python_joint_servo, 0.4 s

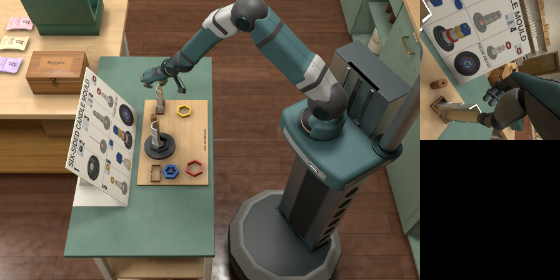R joints 59 47 102 -13 -37, 373 -537 158, -21 -36 -91, 87 -50 0, 25, tips 15 27 125, 24 67 125, 6 67 126. Torso joints 815. Base. Camera 788 530 1418, -30 -48 -82, -86 51 2
arm.servo_j([1.029, 0.812, 1.788, -0.219, -0.654])
arm.gripper.move(0.025)
arm.move_thumb(0.015, 0.027, 0.125)
arm.move_index(0.024, 0.067, 0.125)
arm.move_middle(0.006, 0.067, 0.126)
torso.move(0.815)
base.move(0.000, 0.000, 0.000)

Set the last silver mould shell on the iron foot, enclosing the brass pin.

arm.servo_j([1.029, 0.885, 1.765, -0.270, -0.654])
arm.gripper.move(0.021)
arm.move_thumb(0.015, 0.029, 0.125)
arm.move_index(0.023, 0.065, 0.126)
arm.move_middle(0.007, 0.065, 0.125)
